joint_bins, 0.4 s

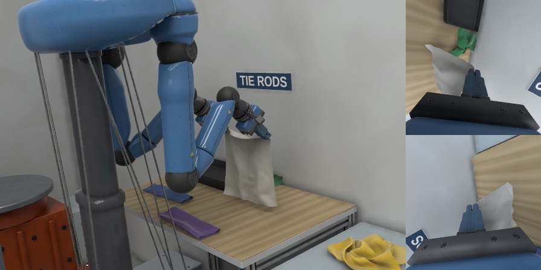R joints -13 -12 145 -9 -89 -81, 451 -166 1166, 71 0 -71, -71 0 -71, 2. L joints -35 -5 139 -24 -94 -65, 452 64 1166, 71 0 -71, 71 0 71, 3. Torso joints 831. Base. Camera -683 -1331 1544, 58 79 -22, 79 -61 -9

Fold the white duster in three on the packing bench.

128 127 128 127 130 128 0 128 128 128 128 128 128 0 134 128 128 128
